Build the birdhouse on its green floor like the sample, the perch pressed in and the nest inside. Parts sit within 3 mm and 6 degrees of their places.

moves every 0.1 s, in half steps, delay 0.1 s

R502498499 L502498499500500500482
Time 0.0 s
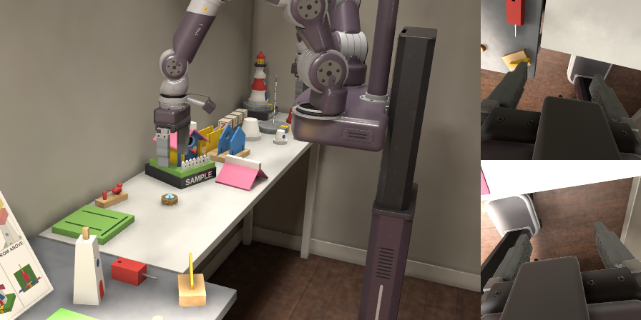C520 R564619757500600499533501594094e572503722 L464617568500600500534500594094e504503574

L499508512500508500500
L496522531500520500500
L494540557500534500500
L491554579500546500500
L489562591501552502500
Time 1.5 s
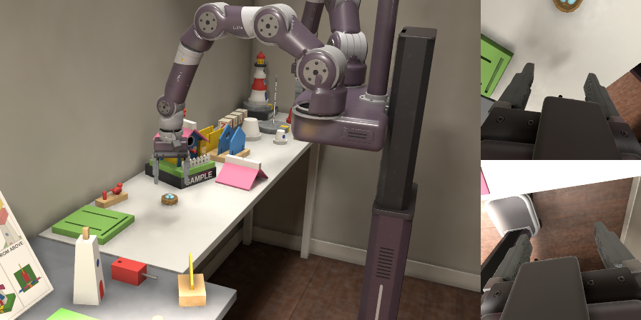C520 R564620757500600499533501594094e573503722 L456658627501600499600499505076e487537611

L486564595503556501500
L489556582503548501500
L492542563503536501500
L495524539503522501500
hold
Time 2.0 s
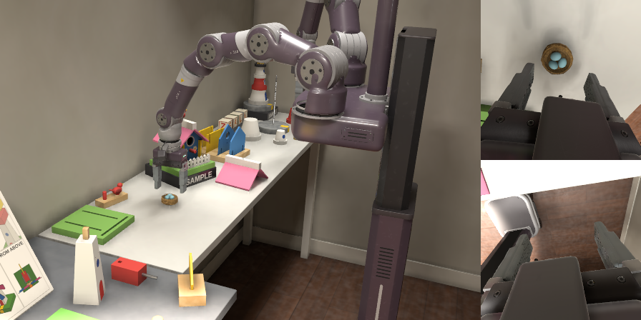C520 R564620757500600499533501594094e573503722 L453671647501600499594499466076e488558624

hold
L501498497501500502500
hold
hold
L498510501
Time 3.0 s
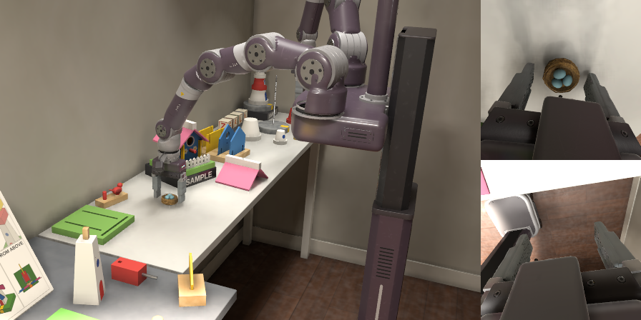C520 R564619757500600499533501594094e573503722 L452681649500600501592500461076e488569625

hold
L501498497500500500472
hold
L501498497
hold
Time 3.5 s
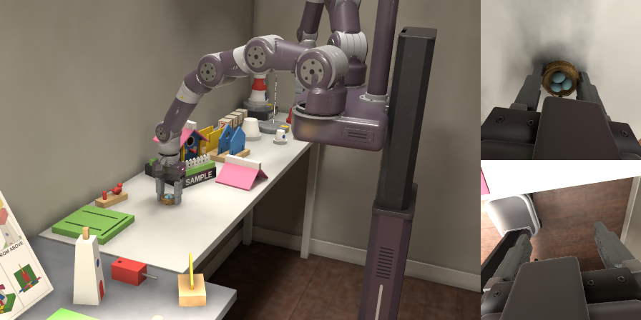C520 R564620757500600499533501594094e573503722 L452682649500600500592500461051e488571625

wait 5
L503496496
hold
hold
hold
R511492478 L506474495
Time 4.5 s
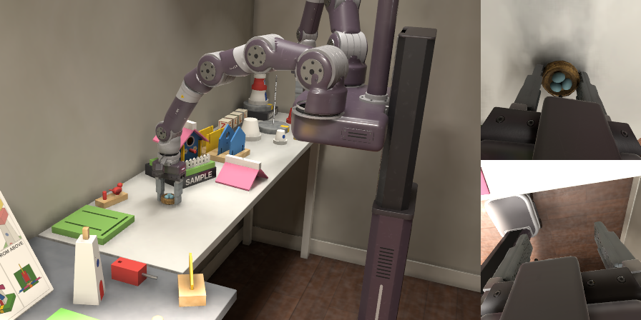C520 R564620757500600499533501594094e573503722 L452682649500600501592500461051e488570624

R523484457 L515448490
R536474434 L537428476
R544470423503500501500 L562422459
R538474431 L577422449
R527482448 L584428445
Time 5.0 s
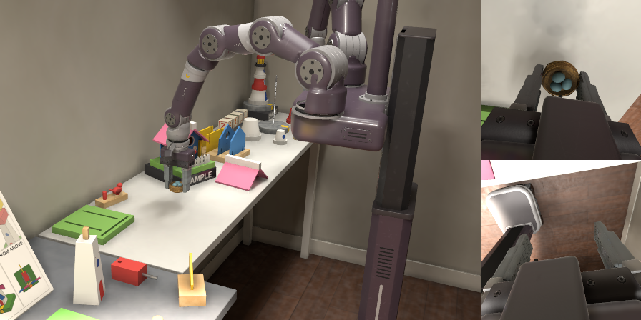C520 R571615744500600501533500594094e577496714 L461668644500600501592501461051e489553624

R515490472 L586432444
L587434446
L587434446
L588434443
L588434443
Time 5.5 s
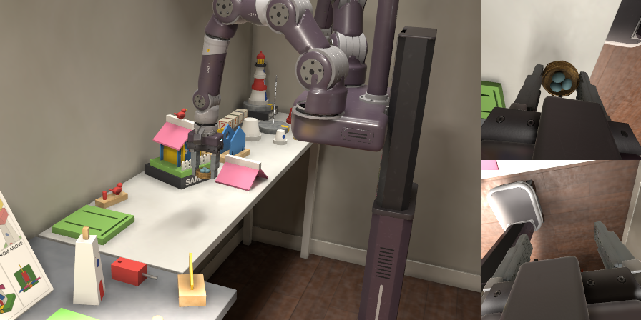C520 R573613740500600500533500594094e579493709 L482650630499600501592501461051e498528619

L588434443
L586436444
L582438446
L568450453
L550464465
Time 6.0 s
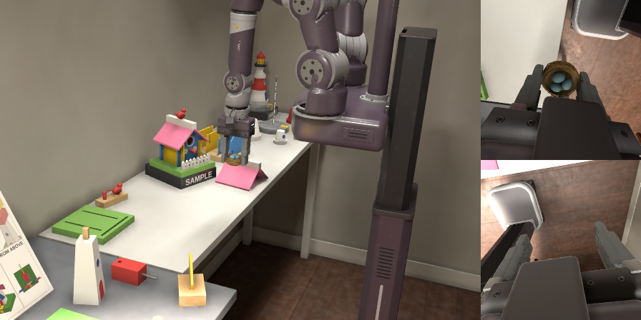C520 R574613739500600500533500594094e579494709 L504634617499600501592501461051e512509610

L527482482
L510494493
hold
hold
hold
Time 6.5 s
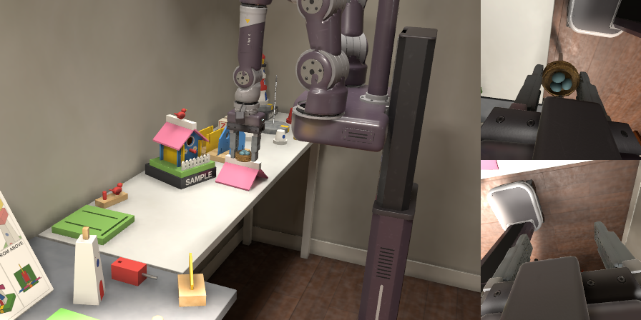C520 R573613739500600500533500594094e579493709 L508631614500600501592500461051e518505606

hold
R503496496
hold
hold
hold
R501498497 B501499497
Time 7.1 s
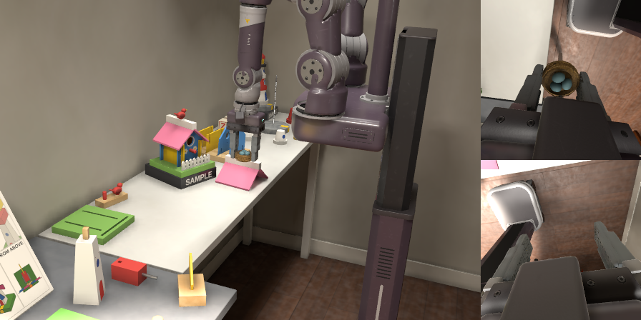C520 R574613739500600500533500594094e579493709 L508631614500600501592500461051e518505606

B506497489
B512495476
B519492463
B524488451
B529485442
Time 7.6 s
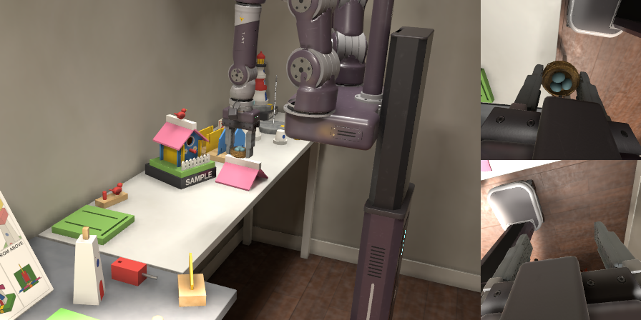C520 R578613742500600501539500592094e581493712 L505631621500600501590500456051e514505613

B533483433
B536482426
B538480421
B539480420
B540480420
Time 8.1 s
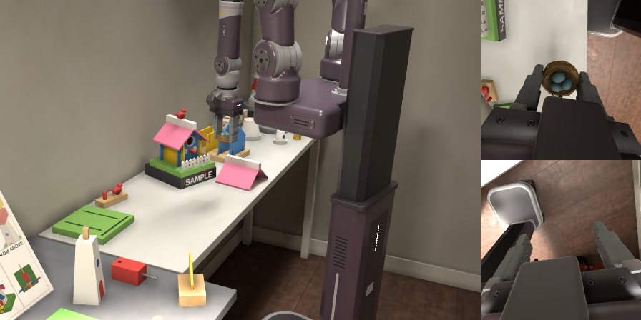C520 R597613756500600500563500578094e590493725 L494631659501600501574500433051e502505645

B538480422
B536481426
B533483433
B529485441
B524488451
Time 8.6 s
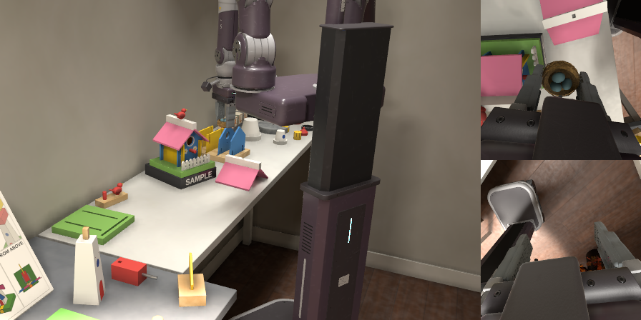C520 R619613765500600500581500559094e604493735 L494631698501600500554500416051e497505683

B518491462
B513495475
L498498495 B506497488
hold
hold
